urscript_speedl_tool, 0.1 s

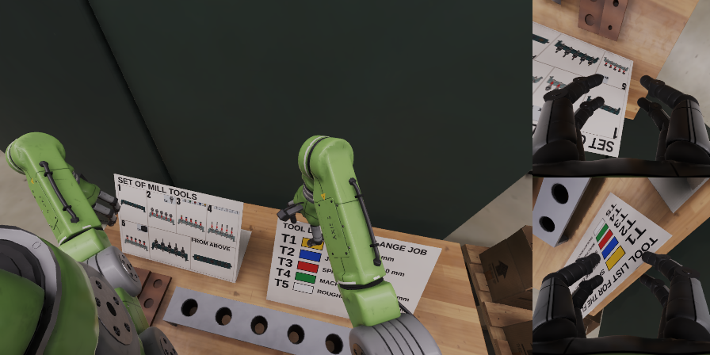R 106 589 302, 0 100 -1, -49 1 87, 55, tips 18 -36 147, 18 36 147, -18 36 147, -18 -36 147. L -461 632 355, 0 100 -1, -100 0 -8, 50, tips 18 33 147, 18 -33 146, -18 -33 147, -18 33 147. Base. Camera 887, 0 79 62, 100 0 0

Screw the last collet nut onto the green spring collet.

speedl(in_tool([-0.164, 0.155, 0.029, 0.01, 0.00, -1.20]), a=5) # right
rq_move(142) # right
set_thumb([0.000, 0.000, 0.000]) # right
set_index([0.000, 0.000, 0.000]) # right
set_middle([0.000, 0.000, 0.000]) # right
set_ring([0.000, 0.000, 0.000]) # right
speedl(in_tool([0.007, -0.002, -0.004, 0.00, 0.00, 0.00]), a=5) # left
rq_move(153) # left
set_thumb([0.000, 0.000, 0.000]) # left
set_index([0.000, 0.000, 0.000]) # left
set_middle([0.000, 0.000, 0.000]) # left
set_ring([0.000, 0.000, 0.000]) # left
set_base([0.000, 0.000, 0.00])
